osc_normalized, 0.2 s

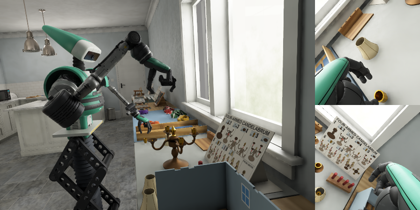R 436 -335 463, -1 0 -100, 98 18 -1, 40, tips 15 9 117, 15 85 118, 6 43 74, -10 40 66, -22 39 59. L 312 396 92, 0 -1 -100, -97 25 0, 41, tips 15 -19 124, 24 -75 126, 6 -75 125, -10 -40 66, -21 -39 59. Base. Camera 396 -1133 538, 2 99 -16, 100 -3 -8

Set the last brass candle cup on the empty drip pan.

[0.000, 0.000, 0.000, 0.000, 0.000, 0.000, 0.15, 0.000, 0.000, 0.000, 0.000, 0.000, 0.000, 0.000, 0.000, 0.000, 0.000, 0.000, 0.000, 0.000, 0.000, 0.000, -0.016, 0.025, -0.102, 0.007, -0.008, -0.016, 0.14, 0.000, 0.000, 0.000, 0.000, 0.000, 0.000, 0.000, 0.000, 0.000, 0.000, 0.000, 0.000, 0.000, 0.000, 0.000, 0.000, 0.000, 0.000]
